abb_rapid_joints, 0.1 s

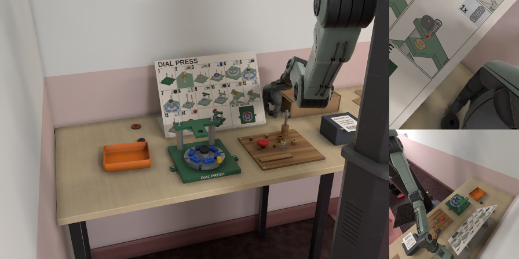R joints 37 34 56 21 -57 -35, 701 -356 801, 0 0 -100, 99 -13 0, 24, tips 20 26 149, 20 86 150, 8 53 89, -13 49 80. Torso joints 678. Base. Camera -532 768 1588, 76 -45 -47, -52 -85 -1
MoveAbsJ [36.8,33.7,56.0,20.8,-57.4,-35.3], vmax, fine, tool0;
g_MoveTo 24.3;
Set_thumb [19.5,26.1,149.1];
Set_index [19.5,86.2,149.7];
Set_middle [7.9,52.8,89.3];
Set_ring [-13.5,48.5,79.9];
Set_torso [678.4];
Set_base [0.0,0.0,0.0];

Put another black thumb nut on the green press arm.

MoveAbsJ [36.8,33.6,56.3,20.8,-57.3,-35.3], vmax, fine, tool0;
g_MoveTo 24.2;
Set_thumb [19.6,26.2,149.1];
Set_index [20.0,86.1,149.8];
Set_middle [7.8,52.8,89.2];
Set_ring [-13.5,48.5,80.0];
Set_base [0.1,0.0,0.0];
